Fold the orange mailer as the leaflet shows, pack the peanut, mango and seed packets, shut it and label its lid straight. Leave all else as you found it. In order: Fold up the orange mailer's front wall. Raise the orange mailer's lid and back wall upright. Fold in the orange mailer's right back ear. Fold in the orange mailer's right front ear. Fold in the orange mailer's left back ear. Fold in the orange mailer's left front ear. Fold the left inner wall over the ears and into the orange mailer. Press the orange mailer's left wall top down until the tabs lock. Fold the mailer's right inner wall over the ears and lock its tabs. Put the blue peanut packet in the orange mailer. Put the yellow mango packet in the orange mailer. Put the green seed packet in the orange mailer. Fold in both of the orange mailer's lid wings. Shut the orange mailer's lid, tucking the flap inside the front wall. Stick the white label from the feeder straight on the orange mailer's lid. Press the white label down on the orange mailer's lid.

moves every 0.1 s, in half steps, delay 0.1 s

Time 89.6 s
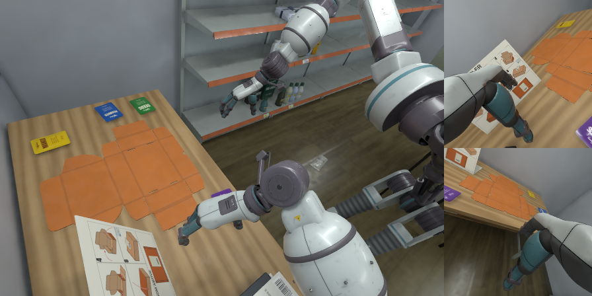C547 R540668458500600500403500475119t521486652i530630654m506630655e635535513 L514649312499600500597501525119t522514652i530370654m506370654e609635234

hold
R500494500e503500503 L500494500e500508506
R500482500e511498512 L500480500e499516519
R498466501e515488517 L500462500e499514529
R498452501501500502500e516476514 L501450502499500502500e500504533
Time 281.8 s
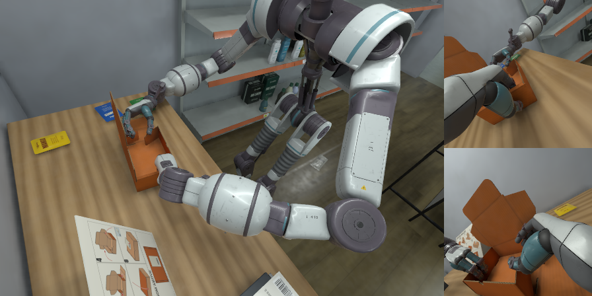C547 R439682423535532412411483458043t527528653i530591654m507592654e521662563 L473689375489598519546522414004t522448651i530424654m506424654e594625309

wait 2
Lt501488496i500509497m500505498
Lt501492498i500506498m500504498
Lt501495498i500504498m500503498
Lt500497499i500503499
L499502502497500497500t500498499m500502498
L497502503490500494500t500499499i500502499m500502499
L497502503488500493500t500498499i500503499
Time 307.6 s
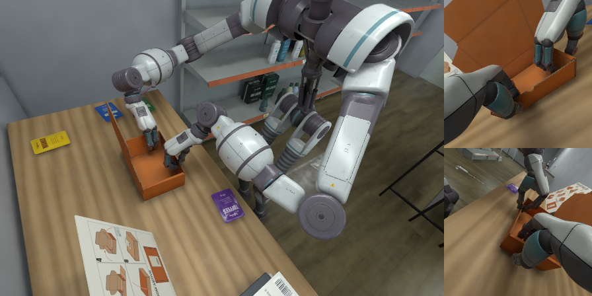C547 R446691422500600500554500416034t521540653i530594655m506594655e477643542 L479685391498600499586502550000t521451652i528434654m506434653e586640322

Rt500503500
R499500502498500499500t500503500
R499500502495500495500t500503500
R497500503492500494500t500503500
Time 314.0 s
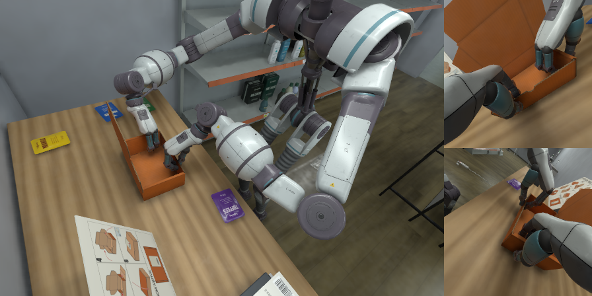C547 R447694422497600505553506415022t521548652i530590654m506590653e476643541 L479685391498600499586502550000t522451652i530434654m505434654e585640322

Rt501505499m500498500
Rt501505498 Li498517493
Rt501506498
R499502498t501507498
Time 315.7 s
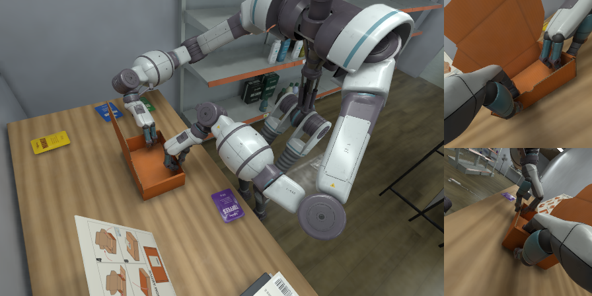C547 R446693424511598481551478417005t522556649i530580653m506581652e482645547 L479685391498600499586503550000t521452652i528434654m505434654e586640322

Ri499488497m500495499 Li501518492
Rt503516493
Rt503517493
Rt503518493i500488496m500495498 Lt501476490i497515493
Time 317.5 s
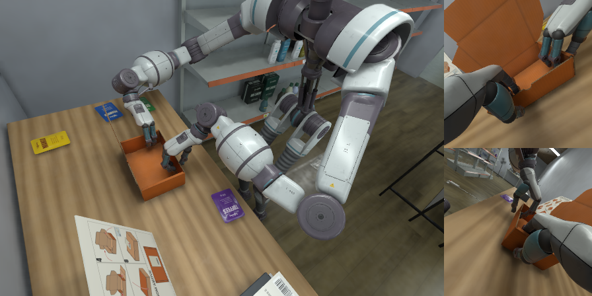C547 R446693423512597481552478417007t522554651i530581654m506582653e482645547 L479686391498600499587502550027t521466653i531419654m505419654e585640322

Ri500498499
hold
hold
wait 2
R502500499505500503500
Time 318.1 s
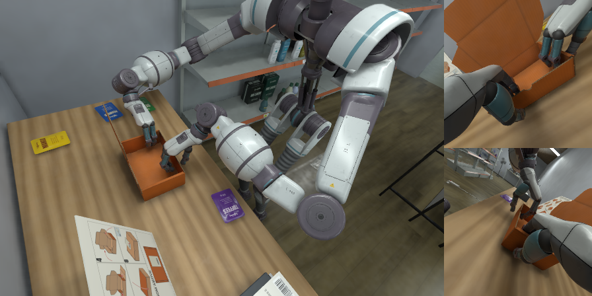C547 R446693423512597481552478417007t522554652i530581654m506582653e482645547 L479686391498600499587502550033t521469653i530416655m506416655e585640322

R501500498510500506500 L500494500
R501500496512500507500 L500464500
R501502496513500509500 L498432501501502502500e484474488
R501500498513500509500 L490428501499512504500
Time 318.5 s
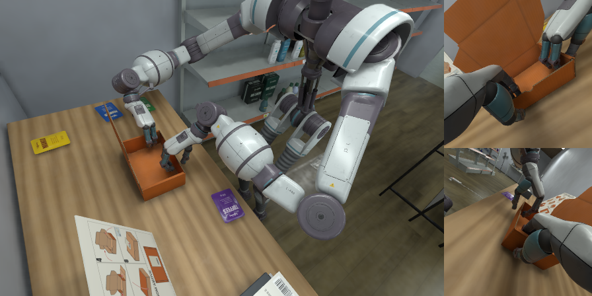C547 R446693423508599487552484416007t522553652i530581654m506582653e480644546 L479683391498600499586502550033t521469653i530416655m506416655e585639322

R503500497512500507500 L482446501500522508500
R503502497512500507500 L474470503499530513500
R503502495513500509500 L472484503500534516500
R503502497513500509500t500503499i499499500 L470490504500536516500e525476475
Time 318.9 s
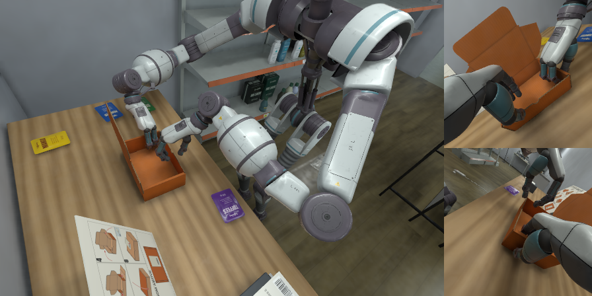C547 R446693423503600496553495415008t522553652i530581654m506581653e478643544 L476671392492600499592508537033t521469653i530416655m506416655e584633318

R503502497512500507500 L469490502500536516500e523474476
R501504498514500507500i500499500 L469490500500536516500e523474477
R501504496512500507500 L469494502503536518500e524478479
R501502496508500506500t501502499 L469492502501536518500
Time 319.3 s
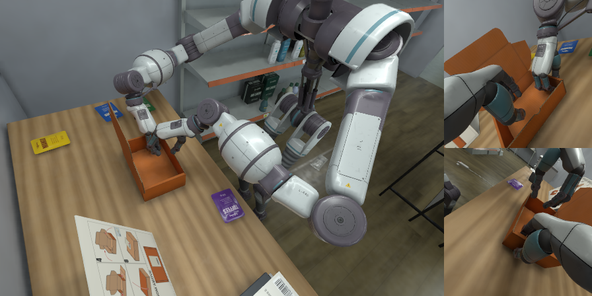C547 R447694423496600507553508415007t522554652i530581654m506581653e475641541 L468668393479598502597520509033t521469653i530416655m506416655e589627312

L469492502500536516500
L469490500500536516500
L467492500503536518500
L466496505503536518500
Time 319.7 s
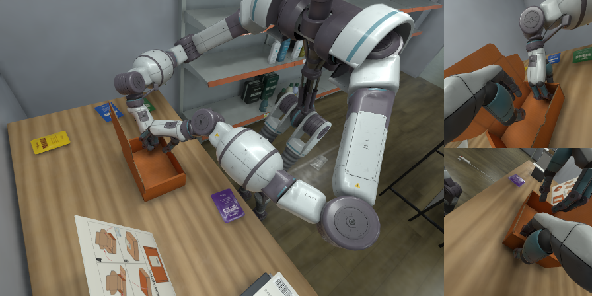C547 R447694422494599509553511416008t522553652i530581654m506581653e474641540 L462666393470595507594530486033t521469653i530416655m506416655e590623309

L463500508502536516500e477452483
L456508513504538514500e457440486
L451514519505538511500e438432491
L452522523506534509500
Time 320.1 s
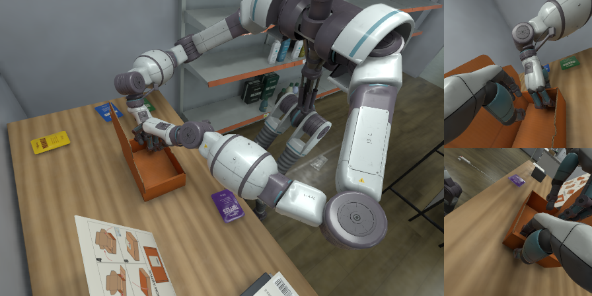C547 R447694422494599509553511416008t522553652i530581654m506581653e475641540 L453666396463591517583541462033t521469653i530416655m506416655e585613306

L457524524506528507500
L457522526505526505500
L457522524505524505500
L455520518503524505500e380380539
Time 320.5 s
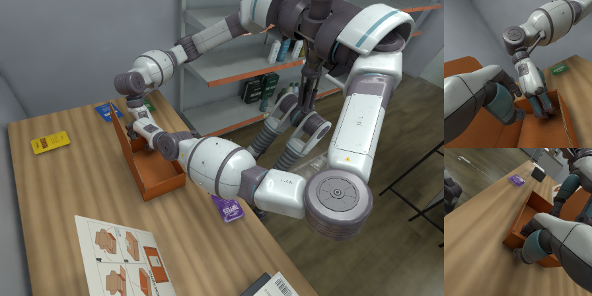C547 R447694422494599509553511416008t522553652i530581654m506581653e475641540 L444670402463588528570547447033t521469653i530416655m506416655e568597307

L463520516503522503500e397408547
L478510510501514502500
Rt500502500
hold
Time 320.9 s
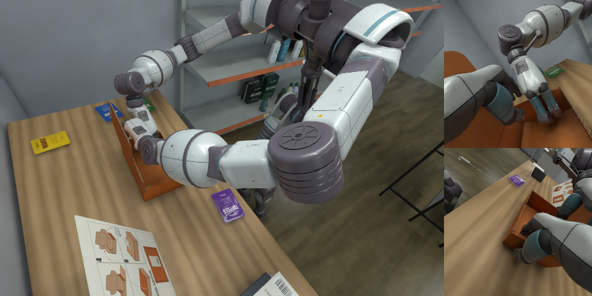C547 R446694423494599509553511416007t522554652i530581654m506582653e475641540 L436674406464586536560550438033t521469653i530415655m506416655e548579315

hold
Rt500503499 L500500500
hold
hold
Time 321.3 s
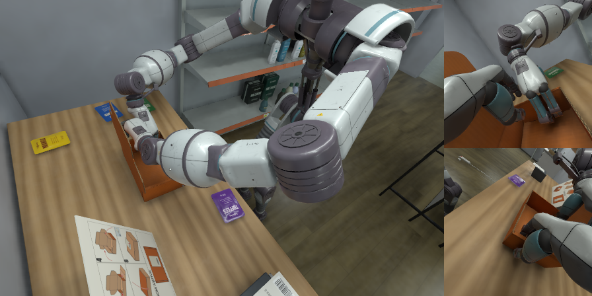C547 R447694422494599509553511416008t522553652i530581654m506582653e475641540 L437673406464586536560550438033t521469653i530415655m506416655e548578315

L500502500
hold
hold
hold
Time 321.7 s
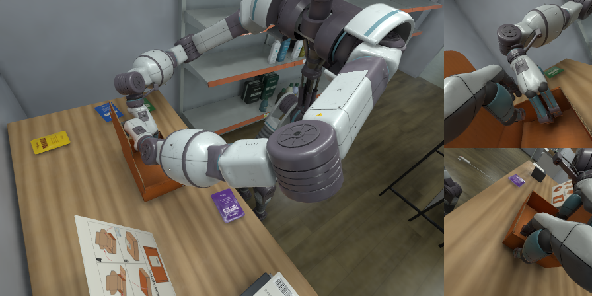C547 R447694422494599509553511416007t522554652i530581654m506582653e475641540 L437674406464586535560550438033t521469653i530415655m506416655e548579315

L502508499
L503514497
L503516495
L502514493
L503518495
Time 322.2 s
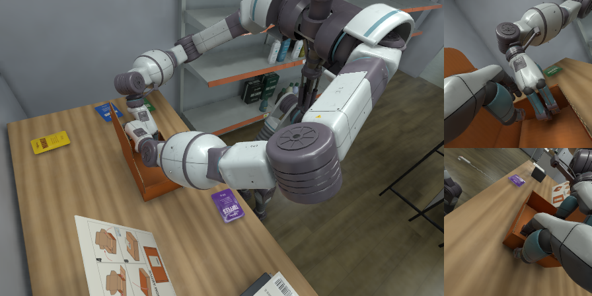C547 R447694422494599509553511416007t522554652i530581654m506582653e475641540 L437676405464586535560550438033t521469653i530415655m506416655e548581315

L501520498
L500520500
L500522500
L499524498499498498500i500501499
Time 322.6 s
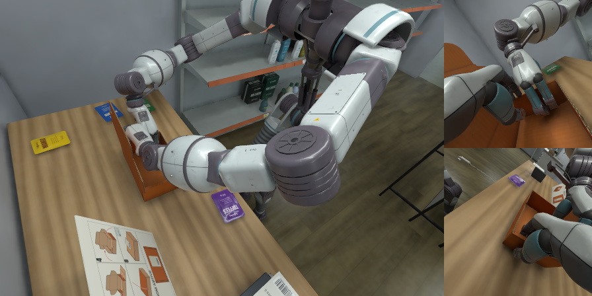C547 R447694422494599509553511416008t522553652i530581654m506582653e475641540 L438679405464586536560551438033t521469653i530414655m506417654e549583316

L501524498i499503499
L501526498i499506499m499498500
L499526498
L499526498497500497500i500509499
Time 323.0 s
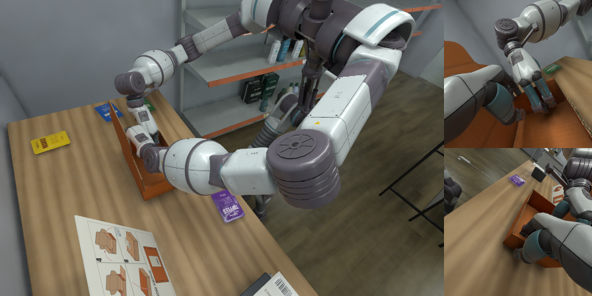C547 R447694423494599509553511416008t521553652i530581654m506582653e475641540 L438680405463585537560552439036t521469653i530410655m506416654e549585315

L499524498i500511499m500499501
L498514499i500512499
L498502499i500513499
L498494501i500513498
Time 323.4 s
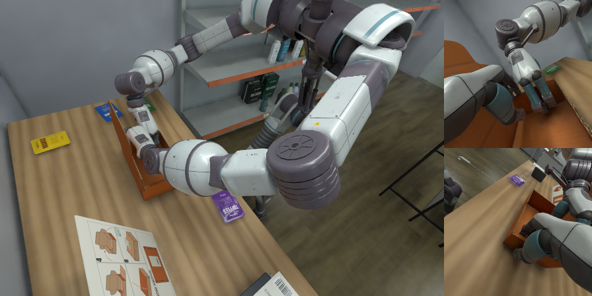C547 R447694423494599509553511416008t521553652i530581654m506582653e475641540 L438680405463585538560553439035t521469653i530410655m505416654e550585315

L498484501i499512498
Rt501503499 L499474498
L501470498
L502480499i500495501
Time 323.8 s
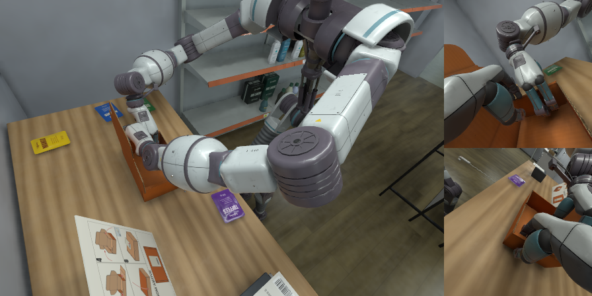C547 R447694422494599509553511416007t522554652i530581654m506582653e475641540 L438676404464586536561551439029t521469653i529424653m505415655e550580314

Li501492501m500501499
hold
hold
Rt501502499i500499500 L524482481t500502500i500496500m500497500
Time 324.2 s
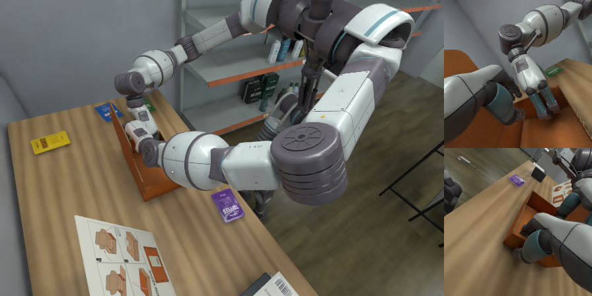C547 R447694422494599509553511416007t522554652i530581654m506582653e475641540 L438674404465587535561550438032t521469653i530417654m505416654e550579314

R502498499t500501500 L550464462502498499500t500503500i500495500m500496500
Rt500499500i500501500m500501500 L563458449505490497500
L561468447510482491500
R501500498t500499500i500501500m500501500 L550480448513476486500
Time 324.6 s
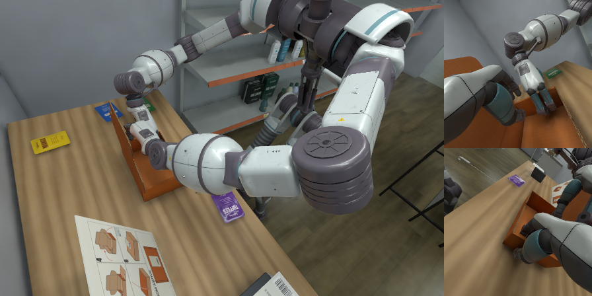C547 R447694422494599509553511416009t522553652i530582654m506582654e475641540 L448668396464586535565550443039t521471653i530412654m505412654e565576305

R499498498t500499500i500501500m500502500 L540484455515472486500
Rt500497500i500503500m500503500 L537488457517470485500
R500492500t500490500i500507500m500507500 L538490455515470486500
R502460501t500482501i500510500m500510501 L537488453515470486500
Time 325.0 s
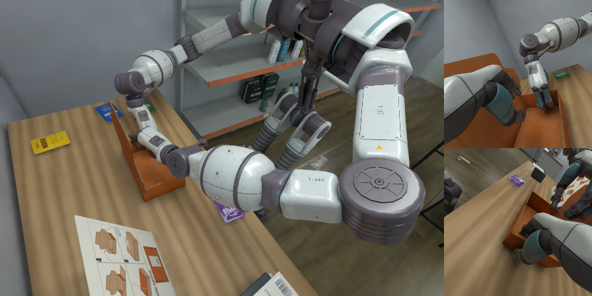C547 R447694422494599509553511416012t521551652i530584654m506584654e474641540 L455664387466586538578548460039t521472653i530412654m505412654e581585299

R505428503t500478501i500512500m500512501 L540488455515470486500
R503414503t500480501i500512501m500512501 L538488455515470488500
R500420506t500484500i500512500m500512500 L537490453515470488500
R487444514499498498500t500488500i500509500m500509500 L537490453515470486500
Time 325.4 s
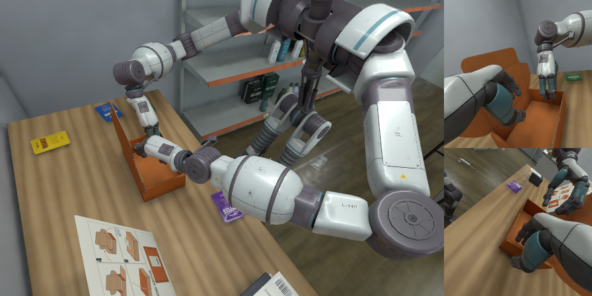C547 R448679423494599509553511416053t521526653i530600655m506600655e471636541 L465661376467585540590541487039t521472653i530412654m505412654e607603298

R469470525499496498500i500504500m500504500 L536488456515470486500
R443498544499494496500m501500500 L537490457515470486500
R420514560499490496500i500498500m500498500 L537488457513470486500
R412524566497490497500i500497500m500497500 L536488456513468486500
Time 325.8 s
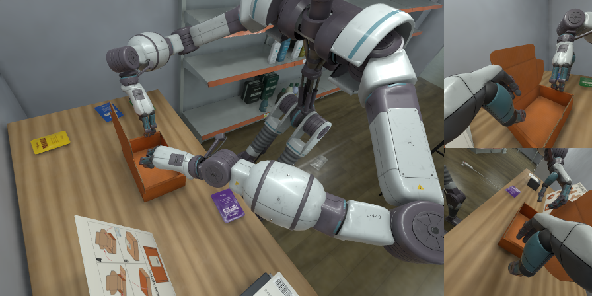C547 R441673428495600508555509417068t521517653i530606655m506606655e470633544 L472659368467584542594532509039t521472653i530412654m505412654e618607299

R412524566497490497500i500497500 L536488456515468486500
R414524566497490497500i500497500m500497500 L538488457515470486500
R414522566498490499500i500497500m500497500 L538488455515470486500
R412522566498490499500i500497500m500497500 L536490456515470486500
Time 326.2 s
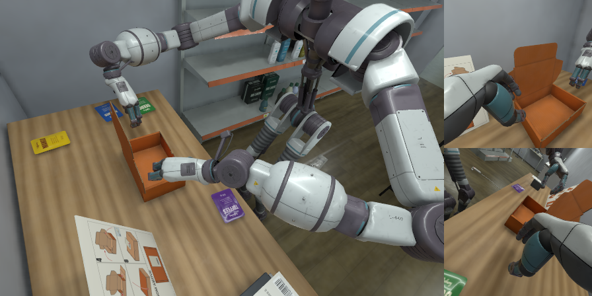C547 R423678442497600504562505421066t521517653i530602655m506603655e469630547 L480656358466583543592520534039t521472653i530412654m505412654e630607300

R411522564498490499500 L531490453515470488500
R411524564499490498500 L519490447518472489500
R412524566500488500500m500499500e475480475 L502494444521474494500
R411522564500488500500e472478470 L474500439526478504500
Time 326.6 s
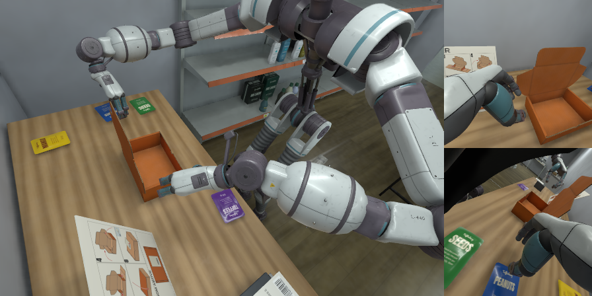C547 R405683457499600501567501426063t521517653i530600655m506600655e466627545 L486654348464581546583506555039t521472653i530412654m505412654e638605300

R417522561500490500500e472480462 L449504439528484511500e484512500
R447514536500494500500 L431506439527488518500e469522502
R481504513 L430506444523488519500e466526505
R500502500 L458508467514492513500e477522506
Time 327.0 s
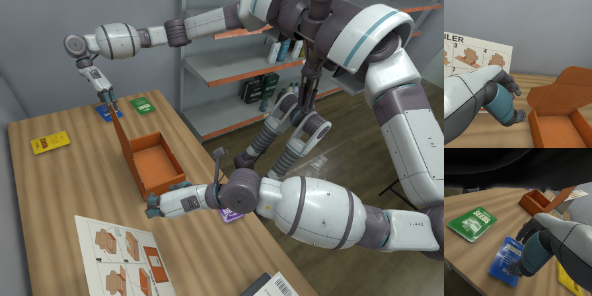C547 R389687469501600499572498431063t521517653i530599655m506599655e461623538 L476653335453568556576499565039t521472653i530412654m505412654e635606300

L486500487e493510504
L500500500e501506502
Le501506502
L498500501500500500500
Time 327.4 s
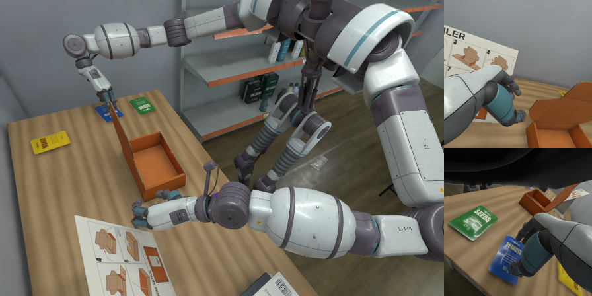C547 R389687469500600500573500431062t521517653i530599655m506599655e461623538 L470654331447562558574499568040t521472653i530412654m505412654e632609300

hold
R499506498t500501500i500498500m500498500
R497526497t500505500i500495500m500495500
R495546495i500495500m500495500
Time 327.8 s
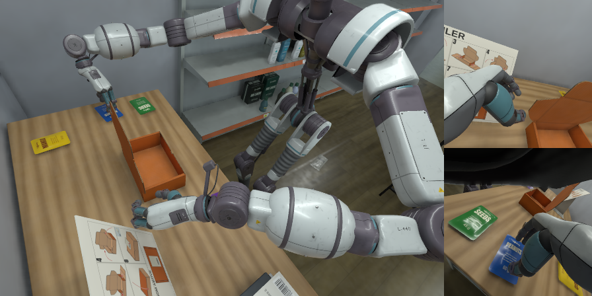C547 R389688469500600500573500431061t521517653i530598655m506598655e461624537 L470654331447562558574499568040t521472653i530412654m505412654e632609300

R497550497t500504500i500495500m500495500
R498538499t500504500i500495500m500495500
R500520500t500504500i500494500m500495500
R501514502t500504500i500495500m500495500
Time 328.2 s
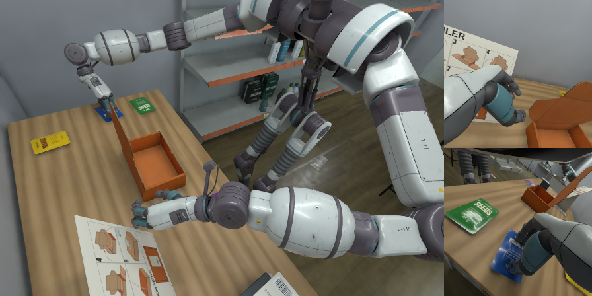C547 R388696468500600500573500431051t522522653i530593655m506592655e461626534 L470654331447562558574499568040t521472653i530412654m505412654e632609300

Rt500505500i500494500m500495500
Ri500494500m500495500
Rt500506500i500499500m500495500
Rt500501500m500495500
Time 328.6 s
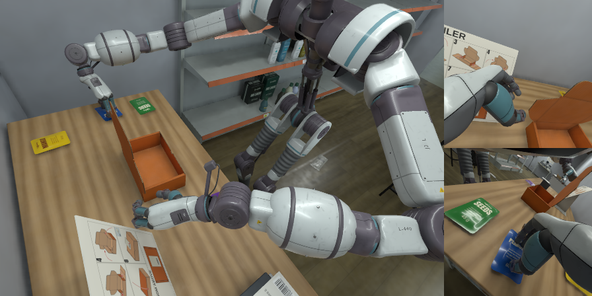C547 R389696468500600500573500431045t521523654i530589655m506587655e461626534 L470654331447562558574499568040t521472653i530412654m505412654e632609300

Rm500494500
Rm500494500
Rm500495500
Rm500495500
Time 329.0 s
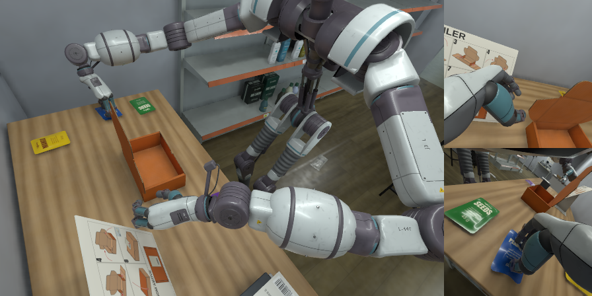C547 R389696468500600500572500431042t522523654i530591655m506580655e461626534 L470654331447562558574499568040t521472653i530412654m505412654e632609300

Rm500495500
Rm500495500
Rt500504500i500498500m500499500
Rt501514498i500491498m500497498
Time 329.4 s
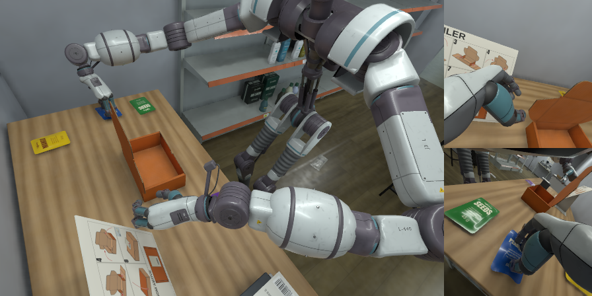C547 R389696468500600500573500431041t521522654i530590655m506577655e461626534 L470654331447562558574499568040t521472653i530412654m505412654e632609300

Rt502525495i500484497m500493497
Rt502532492i500480495m500490496
Rt502527493i500484496m500491497
Rt502520494i500488496m501492498
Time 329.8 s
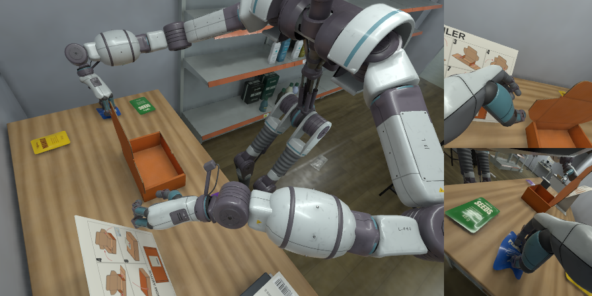C547 R388696468500600500573500431017t522538651i530578653m506572653e461626534 L470654331447562558574499568040t521472653i530412654m505412654e632609300

Ri500490497m501493498
Rt501511497i500491498m500493499
Rt501512496i500491498m500493498
Rt501513496i500490497m500492498
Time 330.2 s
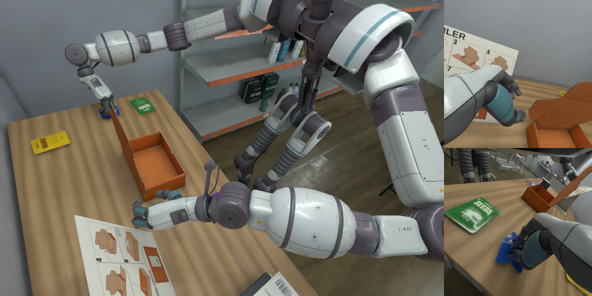C547 R389696468500600500573500431000t523549649i530571652m506567652e461626534 L470654331447562558574499568040t521472653i530412654m505412654e632609300

Rt501514495i499489497m501491498
R499506502t501515495i499488497
R499494502t501516494m500491497
R499478502t501517494i500487495m500490496
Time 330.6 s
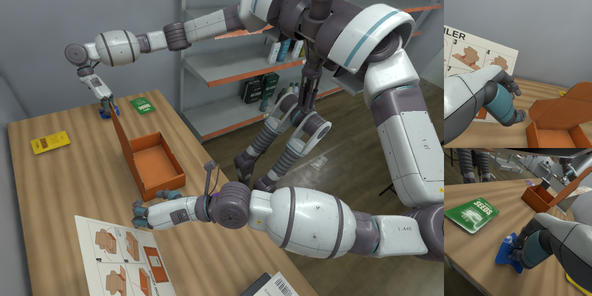C547 R389696468500600500573500431000t523549650i529570653m506564654e461626534 L470654331447562558574499568040t521472653i530412654m505412654e632609300

R499456502t501518493i500486495m500490496
R501436502t501519493m501490496
R502428501
R502432499t502520493i500486495m501490496
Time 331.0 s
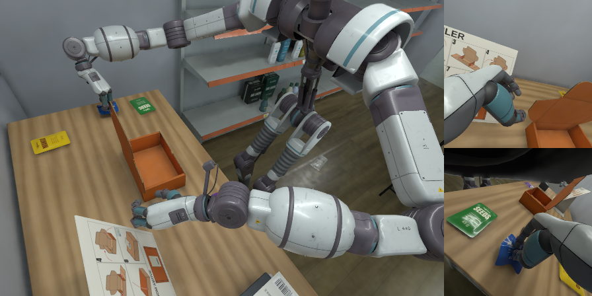C547 R388685468500600500572500431000t523548651i529569653m505562654e461623538 L470654331447562558574499568040t521472653i530412654m505412654e632609300

R500458500
Rt501521492i500485494m502489495
Ri499484494
Rt501522492
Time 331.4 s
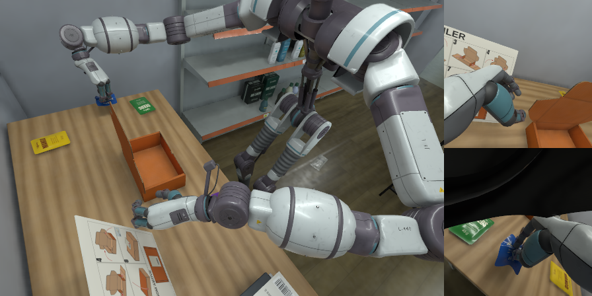C547 R388678468500600500573500431000t524549651i530569654m505562655e460621539 L470654331447562558574499568040t521472653i530412654m505412654e632609300

hold
Ri499484493
Ri499483493
Rt501523491
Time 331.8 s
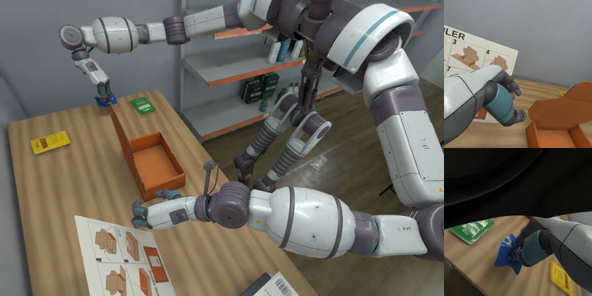C547 R388678468500600500573500431000t524549652i530569654m507563656e460621539 L470654331447562558574499568040t521472653i530412654m505412654e632609300

hold
hold
hold
hold
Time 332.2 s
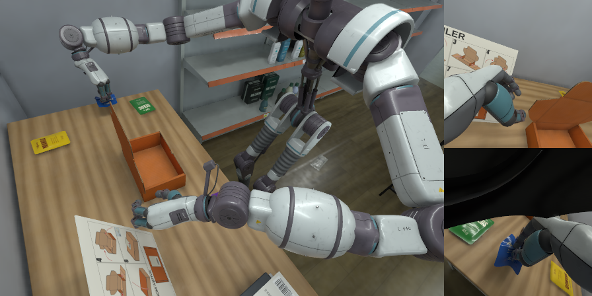C547 R388678468500600500572500431000t524549652i529569654m507563656e460621539 L470654331447562558574499568040t521472653i530412654m505412654e632609300

hold
hold
Rt501523490
R505492497500504500500
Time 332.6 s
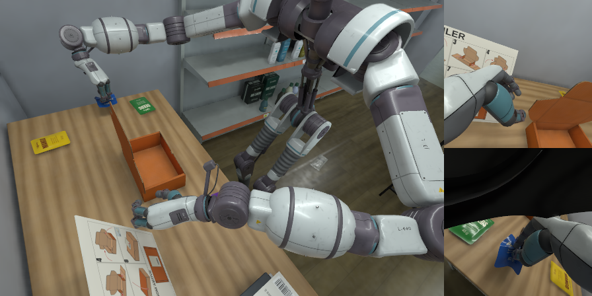C547 R388678468500600500572500431000t524549652i529569654m507563656e460621539 L470654331447562558574499568040t521472653i530412654m505412654e632609300

R524468490500516500500
R545450482498526501500e523494564
R560454478496534501500i500483493
R568470474496538499500
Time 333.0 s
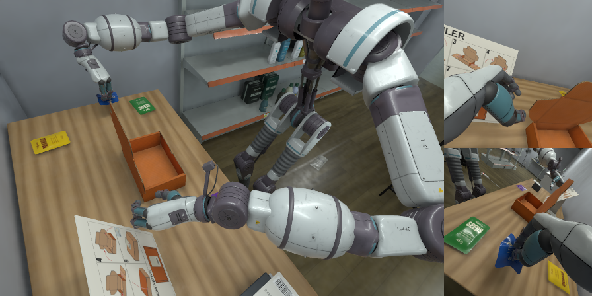C547 R394671465499600500563500422000t524549652i529569654m507564656e464620550 L470654331447562558574499568040t521472653i530412654m505412654e632609300

R571478469495540497500
R570480465493540498500
R567482464494538500500
R565484463494538500500
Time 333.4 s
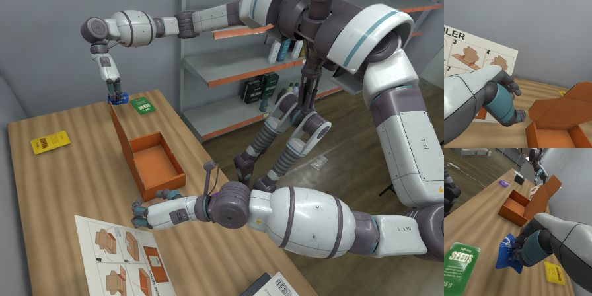C547 R408666458499600498537498407000t523549652i531568654m508564657e473620563 L470654331447562558574499568040t521472653i530412654m505412654e632609300

R561486457496540499500
R560490451496540499500
R555492449494538500500
R549494444494538500500
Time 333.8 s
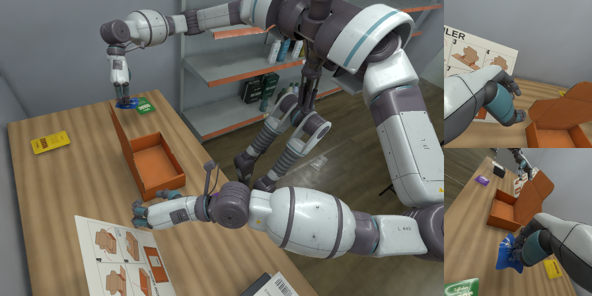C547 R421663449498600496510497401000t523550652i531568654m508565657e477620570 L470654331447562558574499568040t521472653i530412654m505412654e632609300

R547496440496540501500
R546498437496540501500m499486492
R545500433494538502500
R543500433494538502500
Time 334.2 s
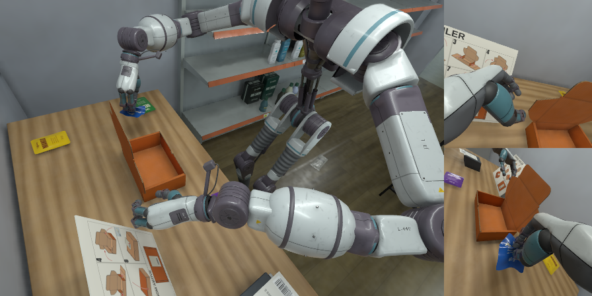C547 R429662438497600495484495401000t522550651i531568654m507565657e478623568 L470654331447562558574499568040t521472653i530412654m505412654e632609300

R541500434496540501500
R540500432496540501500
R540500432497538503500
R540500432497538503500
